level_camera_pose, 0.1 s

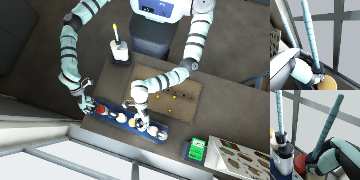R -216 819 88, 46 88 -9, -19 0 -98, 24, tips 13 22 104, 18 58 105, 3 59 104. L 11 820 -2, -40 82 -42, -72 0 69, 24, tips 13 -22 104, 18 -59 105, 4 -58 105. Base. Camera 1061, 0 98 21, 100 0 0
R446705272546588491481500402024t500500500i500500500m500500500 L503705249460582458428500569024t500500500i500500500m500500500 B500500500

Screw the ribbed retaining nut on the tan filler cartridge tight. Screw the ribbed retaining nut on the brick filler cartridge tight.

R446705272545588488474500403009t501518494i499487496m501494498 L503705249457582462434500575008t503473490i499519494m500510497
